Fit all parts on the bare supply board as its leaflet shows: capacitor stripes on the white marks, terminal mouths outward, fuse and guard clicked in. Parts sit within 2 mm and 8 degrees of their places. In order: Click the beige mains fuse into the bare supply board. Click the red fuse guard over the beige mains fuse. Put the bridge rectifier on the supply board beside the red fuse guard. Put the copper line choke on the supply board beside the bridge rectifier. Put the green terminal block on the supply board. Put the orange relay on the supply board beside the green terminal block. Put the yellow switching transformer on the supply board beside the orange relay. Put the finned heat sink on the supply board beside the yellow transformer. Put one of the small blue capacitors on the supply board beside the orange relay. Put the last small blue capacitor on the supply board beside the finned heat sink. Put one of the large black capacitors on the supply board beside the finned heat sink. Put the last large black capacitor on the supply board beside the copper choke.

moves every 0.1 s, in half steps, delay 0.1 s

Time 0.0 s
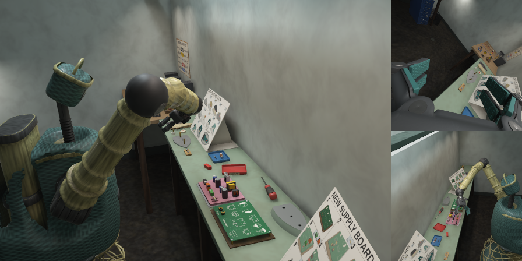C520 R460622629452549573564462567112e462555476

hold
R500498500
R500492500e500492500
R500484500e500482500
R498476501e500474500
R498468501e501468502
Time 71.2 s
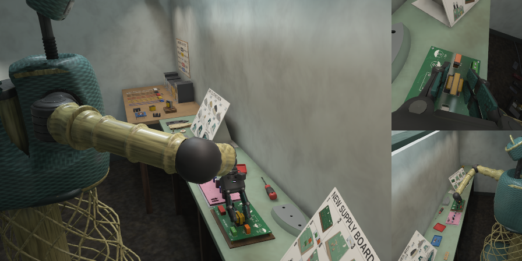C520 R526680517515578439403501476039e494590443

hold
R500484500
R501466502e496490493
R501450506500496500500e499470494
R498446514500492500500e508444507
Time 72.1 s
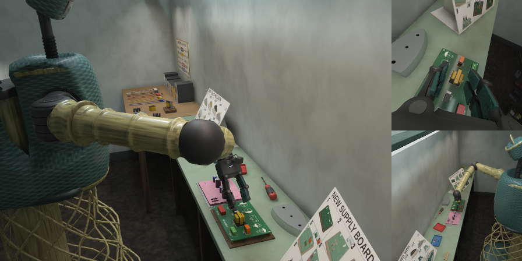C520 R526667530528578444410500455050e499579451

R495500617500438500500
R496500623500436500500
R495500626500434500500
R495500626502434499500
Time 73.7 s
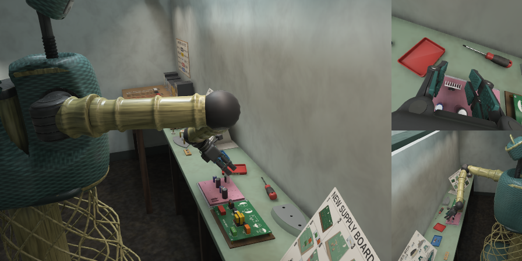C520 R523673604563576515524500403050e511574491

R500510500
R500524500
R500534500
R500534500
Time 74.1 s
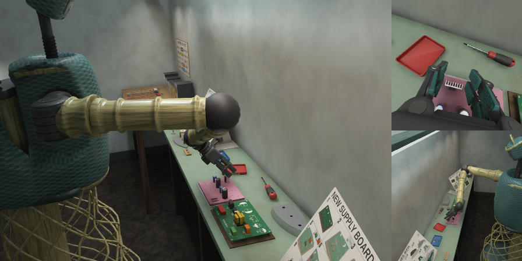C520 R523678604562577516524501403050e512577492

R500526500
R500514500
R500506500
hold
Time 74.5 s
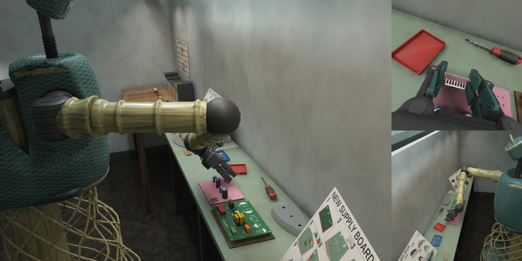C520 R523682604562577516524500403050e512580493

R498502501
R498500501501500502478
R500500500
R500498500500500500500
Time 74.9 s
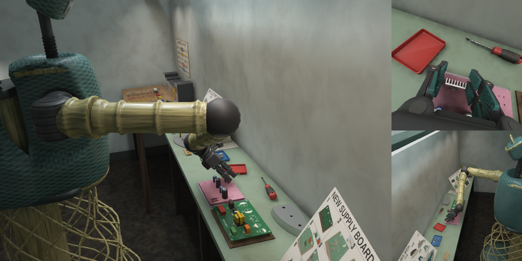C520 R523682604562577516524501403039e512580492

R500500500
hold
hold
R500484500
R501468497
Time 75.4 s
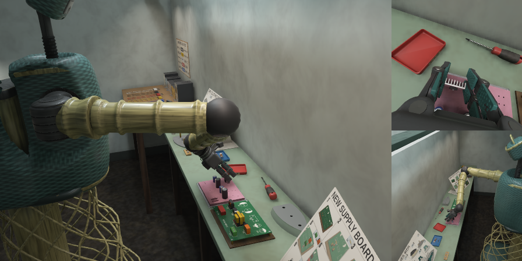C520 R523682604562577516524501403039e512579492

R504456482
R508456462
R516468435
R522486412
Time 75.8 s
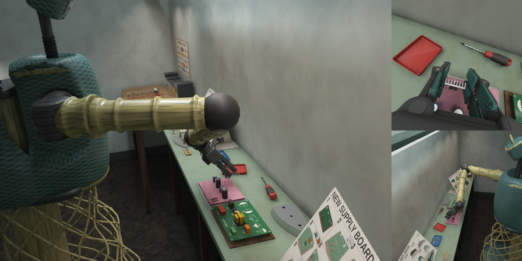C520 R525673598562577516524501403039e510572482

R528496391
R528498380
R530500374
R531500376
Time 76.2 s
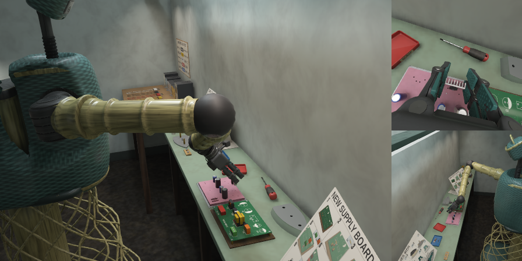C520 R531672574562577516524501403039e501568457

R531500376
R529500377
R527500378
R528500384
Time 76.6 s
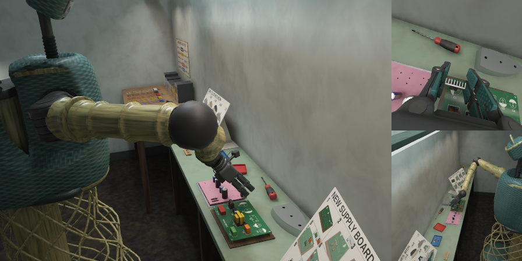C520 R537672547562577516524501403039e486566432

R525506404
R519512427
R511518456
R504520478
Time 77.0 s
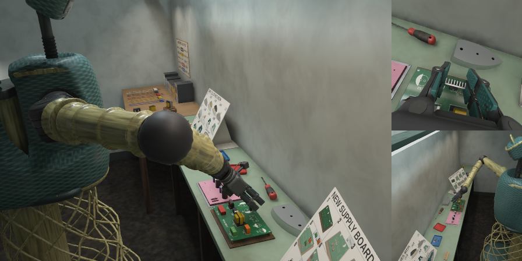C520 R542673528562577516524501403039e477566421

R502512490
hold
hold
hold
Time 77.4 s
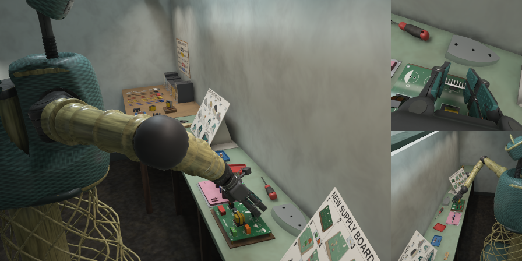C520 R542676525562577516524501403039e476567419

hold
hold
hold
R499498503
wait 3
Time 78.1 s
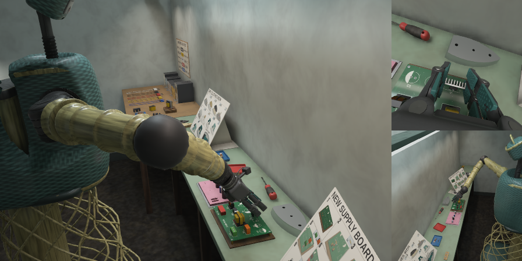C520 R542676525562577516524501403039e476567419

R498500501
R498502501
R500504500
R500504500
R498504501
R498504501
